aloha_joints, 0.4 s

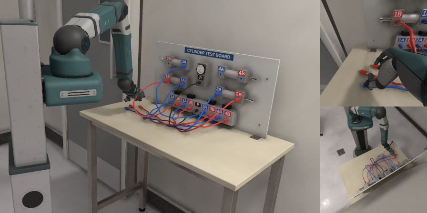R joints -46 65 103 -41 56, 462 471 903, -5 66 -74, 100 8 0, 21, tips 17 22 107, 17 72 107, 7 43 74. Torso joints 795. Base. Camera -115 -1030 1396, 42 85 -31, 90 -43 5
[-0.805, 1.136, 1.795, -0.724, 0.979, 0.21, 0.017, 0.022, 0.107, 0.017, 0.072, 0.107, 0.007, 0.043, 0.074, 0.795, 0.000, 0.000, 0.000]

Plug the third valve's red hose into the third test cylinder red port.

[-0.806, 1.187, 1.728, -0.700, 0.971, 0.14, 0.017, 0.027, 0.107, 0.017, 0.068, 0.108, 0.007, 0.043, 0.074, 0.795, 0.000, 0.000, 0.000]
